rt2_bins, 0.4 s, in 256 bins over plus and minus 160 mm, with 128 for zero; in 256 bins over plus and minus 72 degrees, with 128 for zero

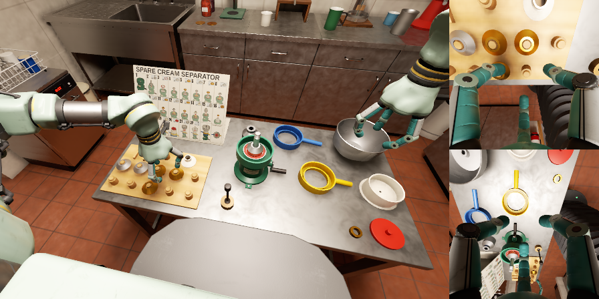R 503 -299 1070, 0 0 -100, -89 45 0, 54, tips 0 -35 147, 30 17 147, -30 17 146. L 414 281 885, 0 0 -100, 48 -88 0, 67, tips 0 42 147, 36 -21 147, -36 -21 147. Base. Head 11 50. Camera 102 14 1412, 63 12 -77, 19 -98 0

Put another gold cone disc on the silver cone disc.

0 128 129 128 128 128 128 158 128 128 128 128 128 128 128 128 128 109 170 96 128 128 129 133 128 128 128 128 128 128 128 128 128 128 128 128 128 128
